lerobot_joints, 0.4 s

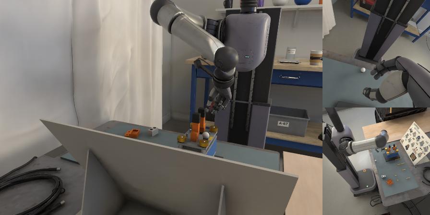R joints 108 22 56 106 124 76 96, 348 -50 893, 13 -41 -90, -90 32 -28, 28, tips 12 19 104, 20 59 105, 6 59 105, -8 34 55. Torso joints 775. Base. Camera 1098 141 1146, -85 -43 -31, -45 89 0
{"j1.pos": 108.1, "j2.pos": 22.0, "j3.pos": 56.3, "j4.pos": 106.3, "j5.pos": 124.3, "j6.pos": 76.1, "j7.pos": 96.3, "grip.pos": 35, "thumb_x.pos": 12.0, "thumb_y.pos": 18.6, "thumb_z.pos": 104.3, "index_x.pos": 19.8, "index_y.pos": 59.5, "index_z.pos": 105.1, "middle_x.pos": 5.7, "middle_y.pos": 59.1, "middle_z.pos": 105.3, "ring_x.pos": -8.2, "ring_y.pos": 33.9, "ring_z.pos": 55.3, "t1.pos": 774.7, "forward.pos": 0.0, "left.pos": 0.0, "turn_left.pos": 0.0}

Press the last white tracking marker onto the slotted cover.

{"j1.pos": 101.7, "j2.pos": 25.6, "j3.pos": 48.2, "j4.pos": 114.9, "j5.pos": 117.7, "j6.pos": 59.1, "j7.pos": 111.4, "grip.pos": 35, "thumb_x.pos": 12.2, "thumb_y.pos": 18.6, "thumb_z.pos": 104.2, "index_x.pos": 19.8, "index_y.pos": 59.5, "index_z.pos": 105.1, "middle_x.pos": 5.7, "middle_y.pos": 59.2, "middle_z.pos": 105.3, "ring_x.pos": -8.2, "ring_y.pos": 33.7, "ring_z.pos": 54.7, "t1.pos": 774.8, "forward.pos": 0.0, "left.pos": 0.1, "turn_left.pos": 0.0}
